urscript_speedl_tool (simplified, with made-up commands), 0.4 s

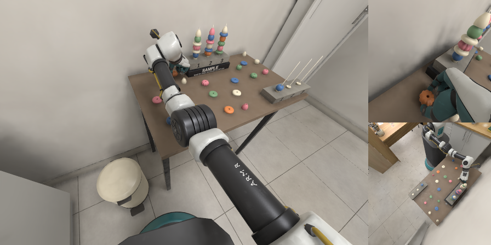R -23 387 627, -24 95 22, 66 0 75, 18, tips 15 23 124, 15 69 125, 7 43 71, -10 40 63, -21 39 57. Base. Head -14 37. Camera 409, 5 79 61, 100 -7 0

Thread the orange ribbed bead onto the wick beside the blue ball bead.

speedl(in_tool([-0.042, 0.035, -0.149, 0.01, 0.00, 0.00]), a=5)
rq_move(245)
set_thumb([0.001, 0.003, 0.001])
set_index([0.000, 0.000, 0.000])
set_middle([0.000, 0.000, -0.010])
set_ring([0.000, 0.000, -0.007])
set_little([-0.001, 0.001, -0.006])
set_base([0.000, 0.000, 0.000])
set_head([0.00, 0.00])
